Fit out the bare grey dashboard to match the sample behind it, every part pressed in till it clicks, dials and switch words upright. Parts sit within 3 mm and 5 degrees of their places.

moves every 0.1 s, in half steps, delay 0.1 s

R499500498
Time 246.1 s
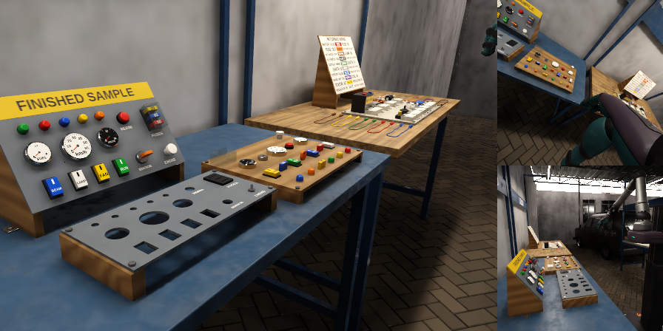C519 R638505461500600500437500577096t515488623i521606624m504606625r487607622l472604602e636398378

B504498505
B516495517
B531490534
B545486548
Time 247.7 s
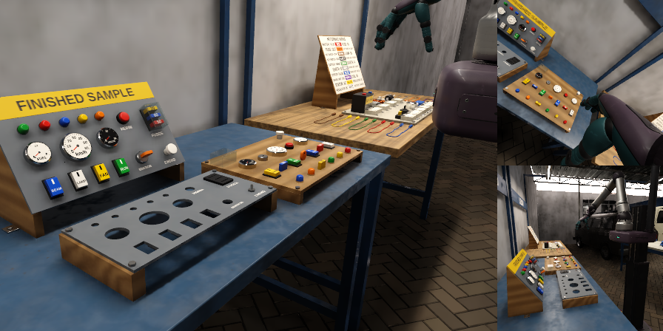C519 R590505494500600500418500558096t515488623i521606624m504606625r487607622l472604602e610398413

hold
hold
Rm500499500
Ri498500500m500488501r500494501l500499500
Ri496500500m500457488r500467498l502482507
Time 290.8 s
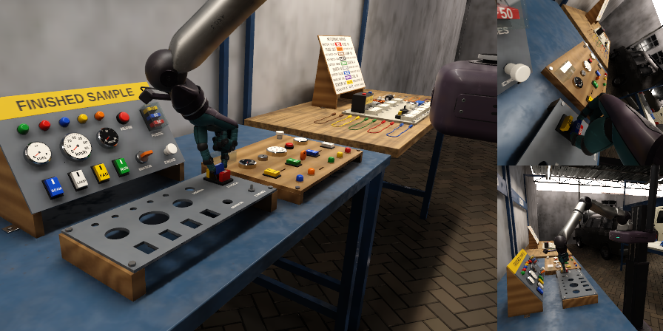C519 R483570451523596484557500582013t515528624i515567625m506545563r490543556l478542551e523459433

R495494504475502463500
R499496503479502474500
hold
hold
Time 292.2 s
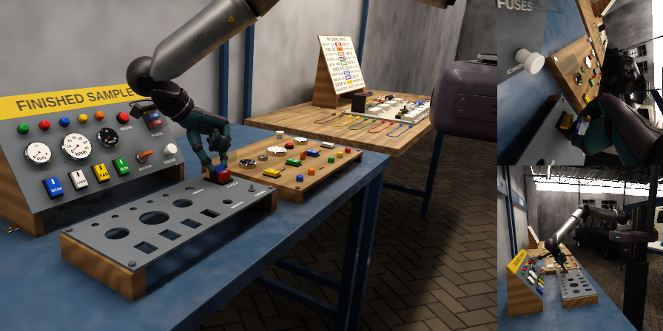C519 R483570451538588472558500581013t515528624i515567625m506545563r490543556l478542551e520470433

hold
hold
R504494498508500512500
R507492497516500521500
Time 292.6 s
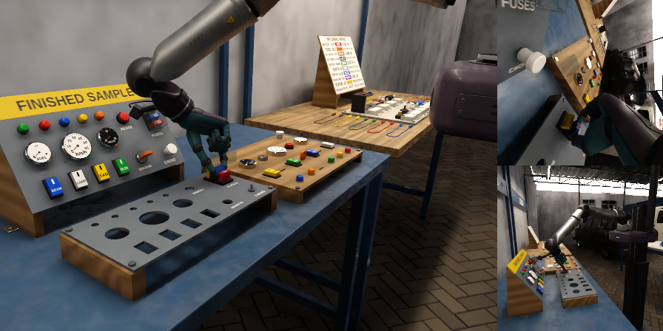C519 R483570451538589473557500582013t515528624i515567625m506545563r490543556l478542551e520470433

R509490496523500531500
R511490495525500535500
R511488495525500537500
R511490495523502536500
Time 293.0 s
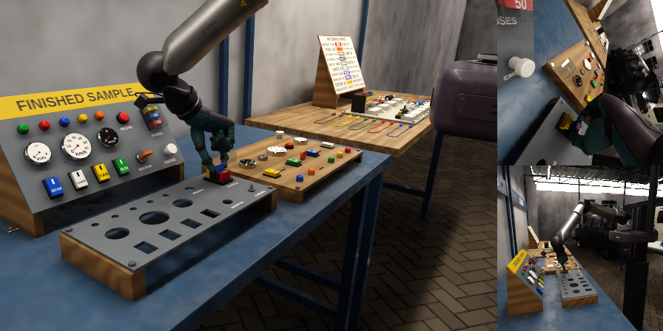C519 R483569451522596485557500582013t515528624i515567625m506545563r490543556l478542551e523458434

R509492496517502527500t500513497i502487496e509452487
hold
hold
hold
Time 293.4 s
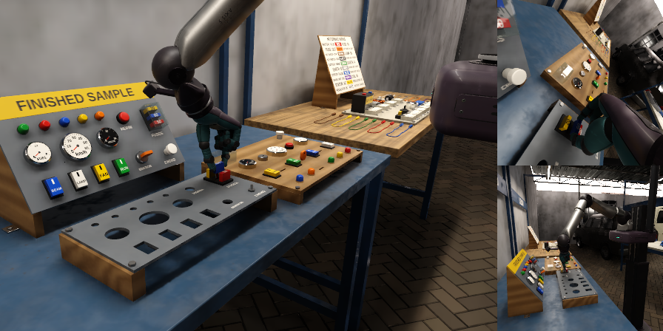C519 R484569450511599492558500582013t515527624i515566625m506545563r490543556l478542551e524453432

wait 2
R503500501
R501502502
R501506502
R503508501500502500500
R502506499500500500500
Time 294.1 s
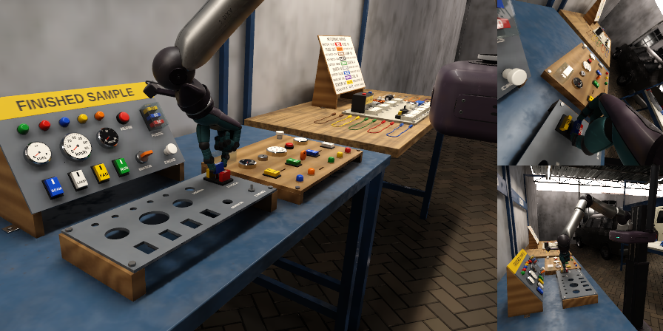C519 R483569451510599492558500581013t514527624i515566625m506545563r490543556l478542551e524453432

R502504499500498500500
hold
hold
hold
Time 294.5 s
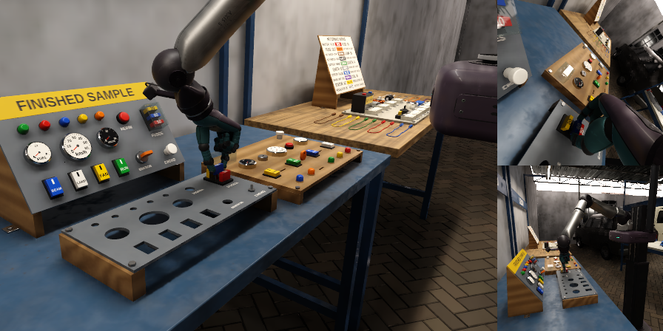C519 R483570451511599492558500582013t514528624i515566625m506545563r490543556l478542551e524453432

R503498501494500492500
R503496501487500482500
R502494504482500475500
R502492504480500472500
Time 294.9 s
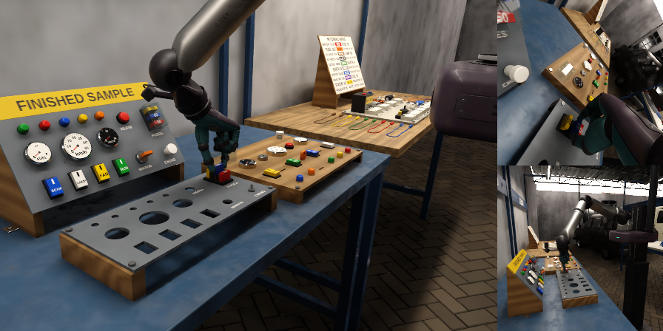C519 R483570450516598489558500582013t514528624i515566625m506545563r490543556l478542551e524454432

R502492504484500479500
hold
hold
hold
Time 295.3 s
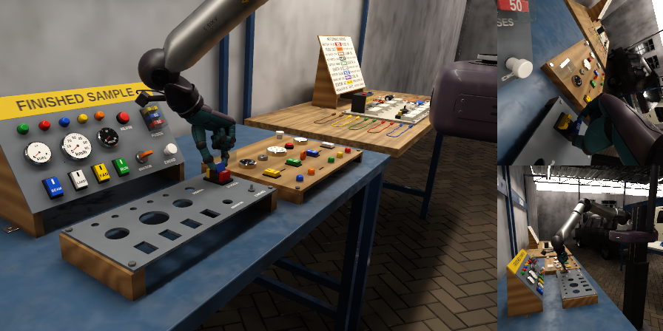C519 R484569451526595481558500582013t514528624i515566625m506545563r490543556l478542551e523460434

hold
Rt502514496
hold
hold
R503502501
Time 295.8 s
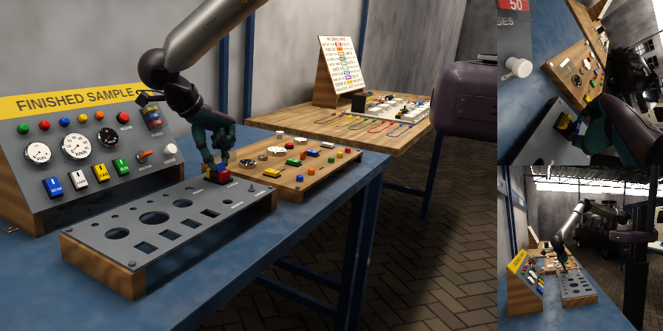C519 R484569451527595481558500582013t515528624i515567625m506545563r490543556l478542551e523460434

R503504503
R503508503501502502500
R503508503
R503506501
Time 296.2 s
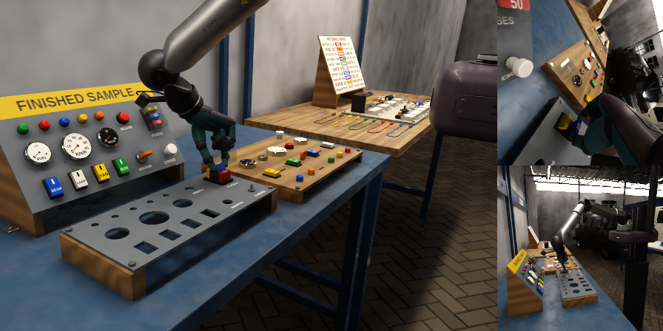C519 R484570451526595481558500582012t515528624i515567625m506545563r490543556l478542551e522461434

R503504501500498500500
hold
hold
hold
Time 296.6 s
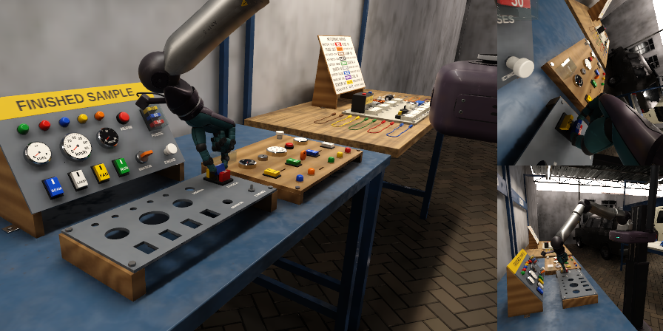C519 R483570451526595481557500582012t515528624i515567625m506545563r490543556l478542551e522461434

R504504500t502516496i503485496
R504506500t502521493i503480493
R504510500500502500500
R504514498t502523493i503479493
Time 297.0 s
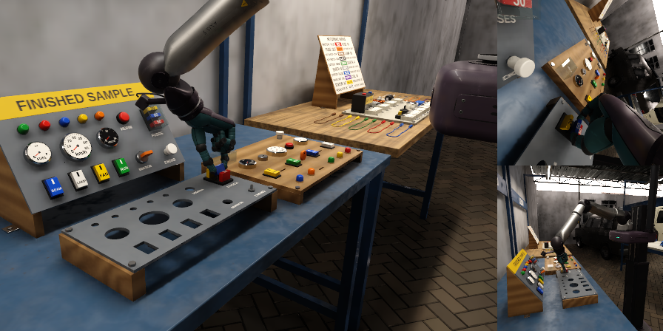C519 R483571451526595481557500582012t515528624i515566625m506545563r490543556l478542551e522461434

R504518498
R505520498t502522493
R507524497
R505518498
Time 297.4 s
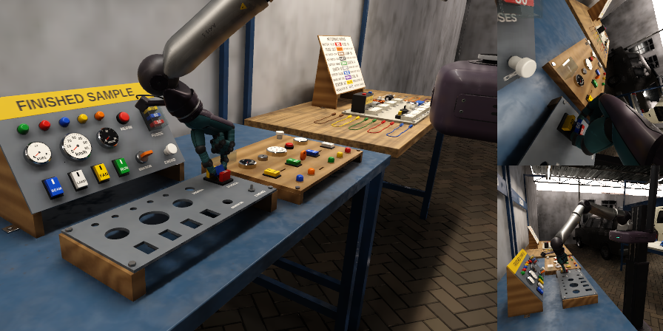C519 R483572451526595481558500581012t515528624i515566625m506545563r490543556l478542551e522463434

R509516496
hold
hold
R509512496
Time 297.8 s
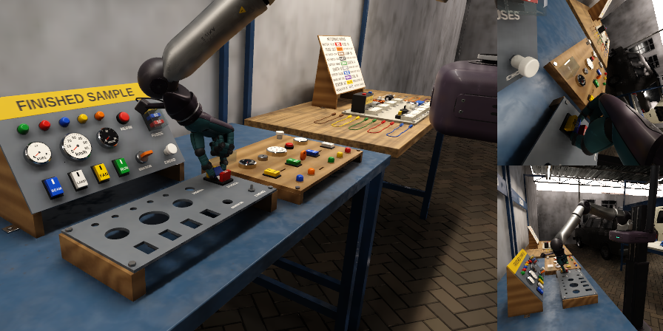C519 R483573452526595481558500581012t515528624i515566625m506545563r490543556l478542551e521464434

hold
hold
R509506496t501517495i503484495
R509502496t500506499i501494499
